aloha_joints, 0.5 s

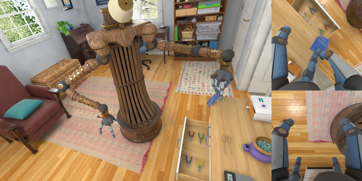R joints 98 74 -145 128 38 -64 -39, 291 -399 517, 0 0 -100, 0 100 0, 195, tips 0 -110 179, 109 0 179, 0 109 179, -109 0 179. L joints 64 73 -71 90 78 -98 67, 729 465 886, 12 -16 -98, -71 -70 3, 0, tips 0 11 182, 118 0 176, 0 -7 183, -118 0 176. Torso joints 190. Camera 1330 -375 1632, -78 23 -58, 39 91 -16
[1.115, 1.272, -1.247, 1.571, 1.362, -1.708, 1.165, 0.00, 0.000, 0.011, 0.182, 0.118, 0.000, 0.176, 0.000, -0.007, 0.183, -0.118, 0.000, 0.176, 1.711, 1.284, -2.522, 2.228, 0.669, -1.109, -0.678, 1.00, 0.000, -0.110, 0.179, 0.109, 0.000, 0.179, 0.000, 0.109, 0.179, -0.109, 0.000, 0.179, 0.190]

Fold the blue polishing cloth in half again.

[1.022, 1.283, -1.225, 1.277, 1.398, -1.704, 0.996, 0.00, 0.000, -0.007, 0.172, 0.116, 0.000, 0.177, 0.001, 0.016, 0.170, -0.115, 0.000, 0.176, 1.712, 1.284, -2.523, 2.229, 0.669, -1.109, -0.678, 1.00, 0.000, -0.110, 0.179, 0.109, 0.000, 0.179, 0.000, 0.109, 0.179, -0.109, 0.000, 0.179, 0.190]
